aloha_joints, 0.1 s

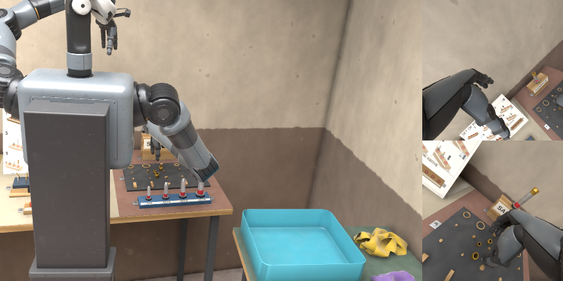R joints 13 33 -26 102 22 -64 24, 593 -215 107, -1 0 -100, 98 18 -1, 51, tips 17 11 124, 26 77 125, 6 80 124, -13 40 66. L joints 108 43 -68 72 -101 87 -128, 610 -21 547, 0 0 -100, -100 0 0, 96, tips 17 13 122, 29 -106 123, 6 -107 125, -18 -107 121. Torso joints 817. Camera -1084 -203 875, 92 -13 -38, -11 -99 9
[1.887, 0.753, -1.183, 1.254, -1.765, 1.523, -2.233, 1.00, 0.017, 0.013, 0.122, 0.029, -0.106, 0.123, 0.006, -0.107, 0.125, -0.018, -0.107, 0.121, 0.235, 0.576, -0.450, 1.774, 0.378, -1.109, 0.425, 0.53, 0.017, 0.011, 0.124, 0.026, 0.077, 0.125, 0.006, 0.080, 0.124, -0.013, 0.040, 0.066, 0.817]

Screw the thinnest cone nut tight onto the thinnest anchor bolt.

[1.886, 0.753, -1.182, 1.254, -1.765, 1.522, -2.233, 1.00, 0.017, 0.013, 0.122, 0.029, -0.106, 0.123, 0.006, -0.107, 0.125, -0.018, -0.107, 0.121, 0.237, 0.492, -0.470, 1.690, 0.205, -1.109, 0.583, 0.33, 0.017, 0.021, 0.124, 0.025, 0.065, 0.125, 0.006, 0.068, 0.124, -0.013, 0.041, 0.066, 0.817]
